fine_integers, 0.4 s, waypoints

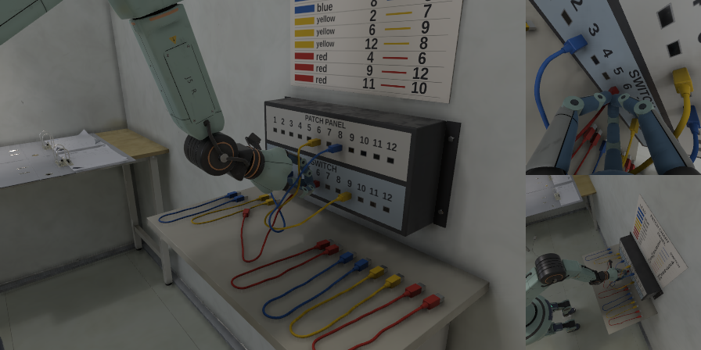R 653 37 122, 89 0 -45, 21 -88 43, 0, tips 0 -11 146, 1 2 145, -10 6 147. Base. Camera 126 -531 414, 55 76 -34, 80 -59 -3
65271,3675,12229,23896,6129,14771,31,0,-1107,14595,114,191,14548,-971,552,14699,0,0,0

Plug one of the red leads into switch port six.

64882,3760,12038,23814,6114,14866,1651,0,-1630,14684,1350,814,14654,-1390,794,14697,54,6,1
